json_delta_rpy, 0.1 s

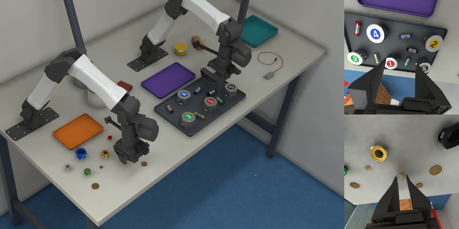R 422 -176 24, 14 0 -99, -2 100 0, 23. L 399 297 118, -3 -3 -100, 6 100 -3, 75. Camera 1273 -1006 1395, -45 56 -69, 72 69 9

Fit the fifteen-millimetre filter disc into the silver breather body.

{"right": {"position": {"x": 1.1, "y": -0.2, "z": -2.3}, "rotation": {"roll": -0.1, "pitch": 0.0, "yaw": 0.8}}}
